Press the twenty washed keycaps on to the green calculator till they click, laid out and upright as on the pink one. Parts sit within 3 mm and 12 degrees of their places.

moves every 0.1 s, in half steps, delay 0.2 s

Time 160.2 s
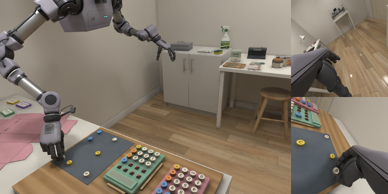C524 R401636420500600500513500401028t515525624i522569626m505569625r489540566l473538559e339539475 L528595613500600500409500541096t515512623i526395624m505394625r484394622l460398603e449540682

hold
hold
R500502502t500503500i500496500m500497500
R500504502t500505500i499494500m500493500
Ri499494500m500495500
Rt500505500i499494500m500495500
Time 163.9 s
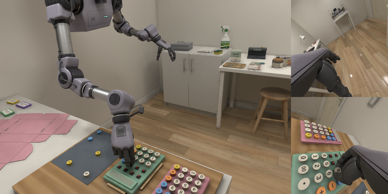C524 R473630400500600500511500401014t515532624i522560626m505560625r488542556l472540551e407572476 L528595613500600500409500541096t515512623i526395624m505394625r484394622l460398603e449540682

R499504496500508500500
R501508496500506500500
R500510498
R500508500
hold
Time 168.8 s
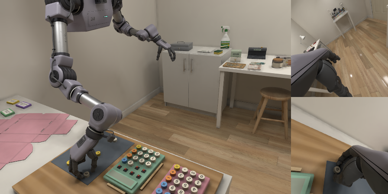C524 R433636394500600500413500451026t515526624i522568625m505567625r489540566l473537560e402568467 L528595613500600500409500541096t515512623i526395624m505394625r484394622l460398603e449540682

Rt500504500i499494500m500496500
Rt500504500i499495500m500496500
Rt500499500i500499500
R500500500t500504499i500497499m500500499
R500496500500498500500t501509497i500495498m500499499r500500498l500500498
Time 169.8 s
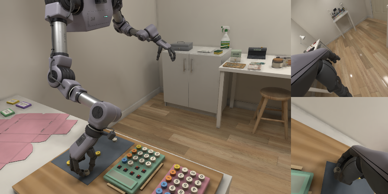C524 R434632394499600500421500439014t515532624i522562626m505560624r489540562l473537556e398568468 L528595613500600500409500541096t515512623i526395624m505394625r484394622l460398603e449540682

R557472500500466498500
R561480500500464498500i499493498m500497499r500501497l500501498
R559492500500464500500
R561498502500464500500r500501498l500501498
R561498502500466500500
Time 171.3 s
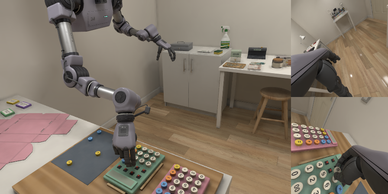C524 R478627395499600500506500400014t515532624i522562626m505560624r488542556l472539551e416570473 L528595613500600500409500541096t515512623i526395624m505394625r484394622l460398603e449540682

R500512500
R500508500
hold
hold
hold
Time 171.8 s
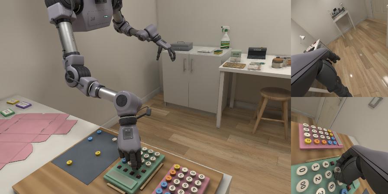C524 R479630395499600500509500400014t515532624i522562626m505560624r488542556l472539551e416570473 L528595613500600500409500541096t515512623i526395624m505394625r484394622l460398603e449540682

R498502500500512498500
R498504500500522498500
R498508500500518500500
R500510500
hold
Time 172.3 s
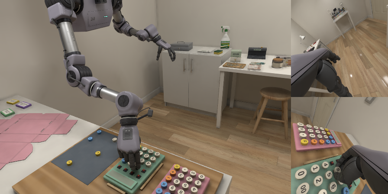C524 R479631395500600500498500400014t515532624i522562626m505560624r488542556l472539551e419570474 L529595613500600500409500541096t515512623i526395624m505394625r484394622l460398603e449540682

R500502500
hold
hold
R500502500t503518494i499488496m500493497
R498504500t505528488i499482493m500488494
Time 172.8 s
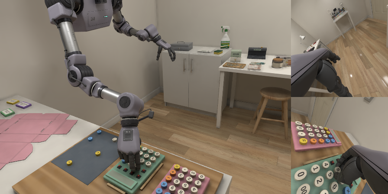C524 R479631395500600500498500400014t515532624i522562626m505560624r488542556l472539551e419570474 L528595613500600500409500541096t515512623i526395624m505394625r484394622l460398603e449540682

R498510502t505530487i498482493m500488494l500501500
R497514505i498481492r500501500
R495520507
R493526511502500500500
R493526511t504530487i499482493r500500499
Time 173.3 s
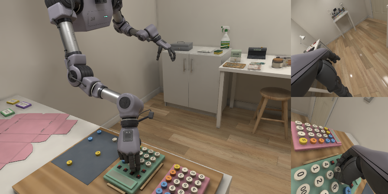C524 R479632395500600499498499400012t515533624i522561625m505558623r488543556l472540551e419570474 L528595613500600500409500541096t515512623i526395624m505394625r484394622l460398603e449540682

R493526511
hold
hold
R495516509t502516495i499491497m500494498
R497508505t500501500i500499500m500499500
R498504502t500499500i500501500m500501500
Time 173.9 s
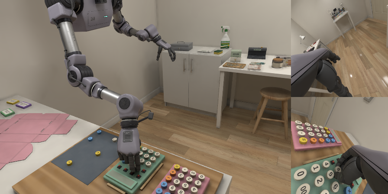C524 R479633395501600499498499400012t515533624i522561625m505559623r488543555l472540551e419570474 L529595613500600500409500541096t515512623i526395624m505394625r484394622l460398603e449540682

R500498500
R500480500t500500499m500501500
R499462504500502500500t500499500i500500499m500501500
R489466522500510500500t500495500i500504500m500505500r500500501
R474484544500518500500i501506500m500506501r500498505l500498504
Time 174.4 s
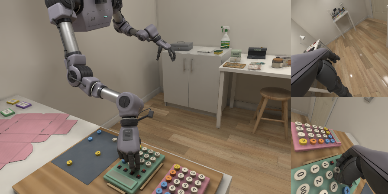C524 R479627395500600500496500400016t515530624i522563625m505561623r488543555l472540551e418570474 L528595613500600500409500541096t515512623i526395624m505394625r484394622l460398603e449540682

R463494568500522500500m500505501r500497506l501497505
R455500583500524500500m500503501r500498507l501498506
R453504587502524500500m500502501r500499505l500499504
R453508587502522502500r500500504l500500503
R451508587500522502500
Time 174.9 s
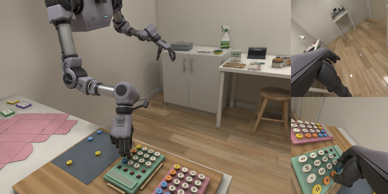C524 R469626413501600500478500403027t515526624i522568625m505567625r489540564l473537558e407575486 L528595613500600500409500541096t515512623i526395624m505394625r484394622l460398603e449540682

R453508587500524500500
R453516587502524500500
R453526585502522502500
R460526574500522502500
R471522554500522500500
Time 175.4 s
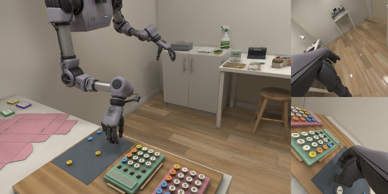C524 R455630439500600500456500410027t515526624i522569625m505568625r489540566l473537559e398578505 L528595613500600500409500541096t515512623i526395624m505394625r484394622l460398603e449540682

R486522528500514500500
R493526511
R500518502
R502510500
R500504498
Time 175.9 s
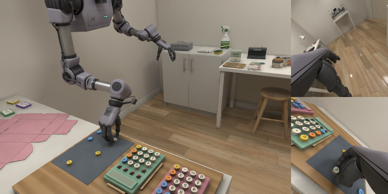C524 R452636444500600500448500414027t515526624i522569625m505568625r489540566l473537559e398578512 L528595613500600500409500541096t515512623i526395624m505394625r484394622l460398603e449540682

hold
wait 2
R500502500i500499500m500498500
R502504500t500504500i500496500m500495500
R502504500t500507500i499492500
Rt500509500i500496500m500495500
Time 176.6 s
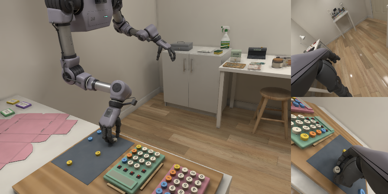C524 R452636444500600500448500414026t515526624i522568625m505567625r489540566l473537559e398578511 L528595613500600500409500541096t515512623i526395624m505394625r484394622l460398603e449540682

Rt500503500i500495500m500495500
Rt501500500i500498500m500499500
R498500500t501504499i500496499m500499499r500500499l500500499
R498496500502498500500t501509497i500495498m500498498r500500497l500500497
R500482500500490500500t501510497m500497498
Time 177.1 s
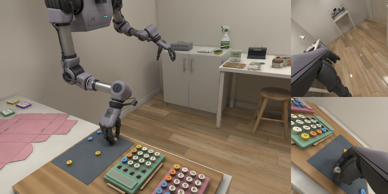C524 R452637444500600500448500414017t515530624i522563626m505561625r489540566l473537559e398578511 L528595613500600500409500541096t515512623i526395624m505394625r484394622l460398603e449540682

R503472495500480500500t501511497i499493498m500495498r500500497l500500498
R513474480500476500500t501509497r500500497l500500498
R525480458500478500500l500500498
R538476438500478500500m500496499r500500497l500500498
R546472425500480500500
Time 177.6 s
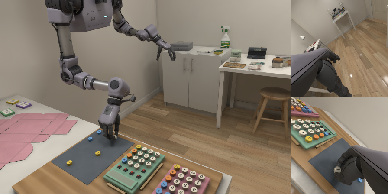C524 R454632441500600500461500408014t515532624i522562625m505560624r489540561l473538555e396578508 L528595614500600500409500541096t515512623i526395624m505394625r484394622l460398603e449540682

R550480421500480500500r500501497l500501498
R552490420500480500500
R550494422500480498500
R548494423500480498500r500501499l500501499
R549494419498478500500
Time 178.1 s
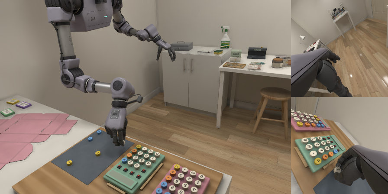C524 R467627421500600501479501402014t515532623i522562625m505560625r488541557l473538553e405577490 L528595613500600500409500541096t515512623i526395624m505394625r484394622l460398603e449540682

R549494419498478500500
R550498421500480498500t502510498r500501499l500501499
R548502423500480498500
R541504434498480498500
R530508453498482500500
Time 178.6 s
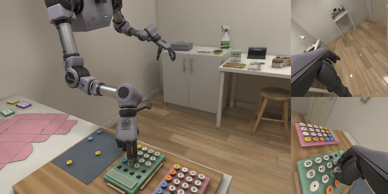C524 R480626399500600501499501400014t515532624i522562625m505560625r488543556l472540551e418570474 L528595613500600500409500541096t515512623i526395624m505394625r484394622l460398603e449540682

R517514474500488500500
R507514491
R500512502
R499510504
hold
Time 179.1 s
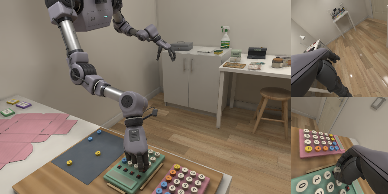C524 R485629390500600501510501400014t515532624i522562625m505560625r488543556l472540551e424567470 L528595613500600500409500541096t515512623i526395624m505394625r484394622l460398603e449540682

R500502500
hold
hold
R500500498498508500500
R500502498498516500500
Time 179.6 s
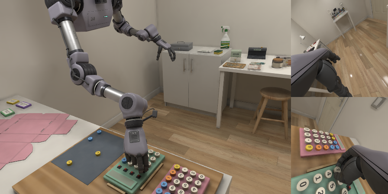C524 R485630391500600501510501400014t515532624i522562625m505560625r488543556l472540551e424567471 L528595613500600500409500541096t515512623i526395624m505394625r484394622l460398603e449540682

R500506500498514500500
R500510500
R498508500
R500502500
hold
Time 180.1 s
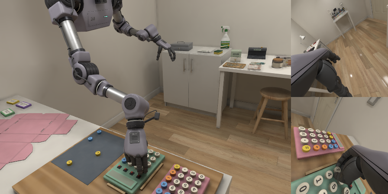C524 R485631390500600499502499400014t515532624i522562625m505560625r488543556l472540551e427566471 L528595613500600500409500541096t515512623i526395624m505394625r484394622l460398603e449540682

hold
R500502500t501518494i499489497m500493498r500500501l500500501
R500506500t503528488i499484494m500489495
R498510502t503530487i499483494m500488494
R497514505t504531486i499482493m500487493l500500499
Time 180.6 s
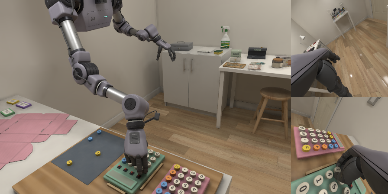C524 R485632390500600499502499400012t514533624i522561625m505559625r488543556l472540552e427566471 L528595613500600500409500541096t515512623i526395624m505394625r484394622l460398603e449540682

R495520507t505530487m500487494r500500499
R493526509502500500500
R493526511
Ri499483494m500486494
hold
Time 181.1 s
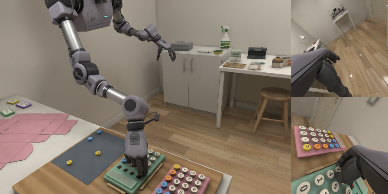C524 R485633390501600499502499400011t513533624i522561625m505558624r488543556l472540551e427567472 L529595613500600500409500541096t515512623i526395624m505394625r484394622l460398603e449540682

hold
R495514507t503516495i499491497m500493497
R497508505t500501500i500500499m500499500
R500502502t500499500i500501500m500501500
R500496500
R500478500t500500499i500501500m500500499
R498464502500502500500t500499500m500501500
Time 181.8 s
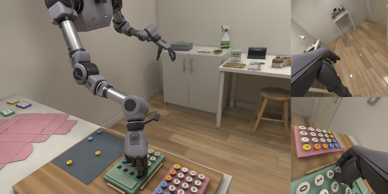C524 R485632390500600500502500400016t513531624i522563625m505560625r488543556l472540551e427566471 L528595613500600500409500541096t515512623i526395624m505394625r484394622l460398603e449540682

R484468516500512500500t500496500i500504500m500505500r500500501
R464484533500522500500t501494500i500505500m500507500r500498505l500499504
R445496552500528500500t501496500m500506500r500497506
R436498561500528500500m500503501r500498507l500499504
R430500566500528500500t501499501i500501500r500499505l500499504
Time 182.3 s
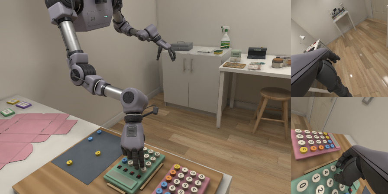C524 R480626395501600499491499400025t514527624i522567625m505566624r488541559l472539553e419570475 L528595613500600500409500541096t515512623i526395624m505394625r484394622l460398603e449540682

R428502566502528502500r500500504l500499504
R428504566502530502500l500499503
R430506566500530500500
R430508566500528500500l500500501
R428510566502528502500
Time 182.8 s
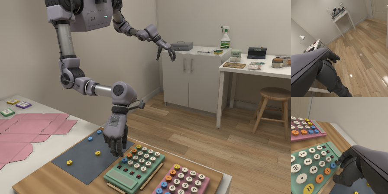C524 R462626413501600499464499407028t515525625i522568625m505568625r489540566l473538559e402576486 L528595613500600500409500541096t515512623i526395624m505394625r484394622l460398603e449540682

R430510564502528502500
R430512566502530500500
R428514566500530500500
R430514564500528502500
R430514566502528502500
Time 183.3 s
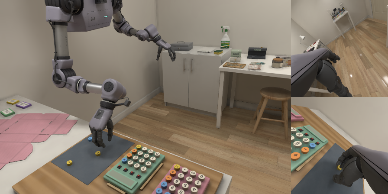C524 R441629433501600499439500421028t515525625i522568625m505568625r489540566l473538559e388577499 L528595613500600500409500541096t515512623i526395624m505394625r484394622l460398603e449540682

R434514564502528500500
R443514554500528500500
R455514540500526500500
R477518523500516502500
R491522507500506502500
